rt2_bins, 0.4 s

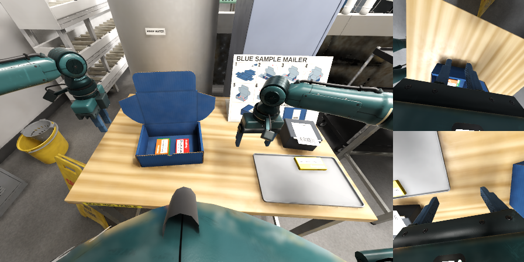R 438 -226 907, 1 0 -100, 5 100 0, 94. L 508 279 961, -1 0 -100, 100 0 -1, 31. Base. Head -4 47. Camera 109 -5 1334, 68 -5 -73, -7 -100 0

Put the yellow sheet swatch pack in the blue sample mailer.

0 113 54 123 128 128 123 21 128 128 128 128 128 128 183 128 128 128 128 128
